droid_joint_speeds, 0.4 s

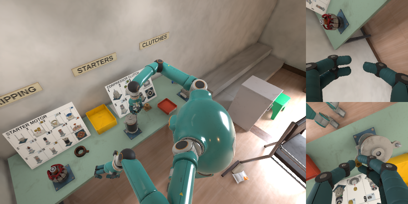R joints 111 46 -71 103 -79 93 -138, 440 -33 219, 0 0 -100, 77 64 0, 3, tips 0 -11 145, 12 9 146, -12 9 147. L joints 77 120 -57 138 -109 65 -107, 425 432 242, 54 27 -79, -76 -25 -60, 20, tips 0 19 130, 12 -18 131, -12 -18 131. Torso joints 440. Base. Camera 100 606 1087, 22 -65 -73, -95 -32 0

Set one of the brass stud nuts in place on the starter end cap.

[-0.01, 0.01, -0.01, -0.02, -0.01, 0.00, -0.02, 1.00, 0.000, 0.000, 0.000, 0.000, 0.000, 0.000, 0.000, 0.000, 0.000, 0.00, 0.00, 0.00, 0.00, 0.00, 0.00, 0.00, 0.84, 0.000, 0.000, 0.000, 0.000, 0.000, 0.000, 0.000, 0.000, 0.000, 0.000, 0.000, 0.000, 0.000]
